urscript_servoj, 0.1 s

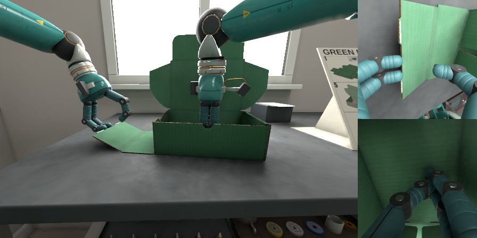R joints 113 43 -82 91 -91 81 80, 536 -33 31, 10 -1 -100, -99 11 -10, 0, tips 0 21 140, 12 19 156, -12 19 157. L joints 113 76 -97 89 -51 60 -68, 553 222 43, -1 -46 -89, -3 -89 46, 39, tips 0 29 129, 12 -27 129, -12 -27 129. Torso joints 395. Base. Camera 188 9 153, 97 9 -23, 9 -100 0
servoj([1.9799, 0.7448, -1.4365, 1.5852, -1.5880, 1.4181, 1.3890]) # right
rq_move(255) # right
set_thumb([0.000, 0.021, 0.140]) # right
set_index([0.012, 0.019, 0.156]) # right
set_middle([-0.012, 0.019, 0.157]) # right
servoj([1.9659, 1.3311, -1.6972, 1.5496, -0.8908, 1.0461, -1.1950]) # left
rq_move(177) # left
set_thumb([0.000, 0.029, 0.129]) # left
set_index([0.012, -0.027, 0.129]) # left
set_middle([-0.012, -0.027, 0.129]) # left
set_torso([0.395])
set_base([0.000, 0.000, 0.0000])

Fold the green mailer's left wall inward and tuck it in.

servoj([1.9675, 0.7376, -1.4521, 1.5857, -1.6139, 1.4015, 1.4014]) # right
set_thumb([0.000, 0.033, 0.131]) # right
set_index([0.012, 0.014, 0.155]) # right
set_middle([-0.012, 0.007, 0.152]) # right
servoj([1.9625, 1.3188, -1.6925, 1.5484, -0.8816, 1.0362, -1.1943]) # left
rq_move(208) # left
set_thumb([0.000, 0.028, 0.129]) # left
set_index([0.012, -0.022, 0.128]) # left
set_middle([-0.012, -0.020, 0.129]) # left
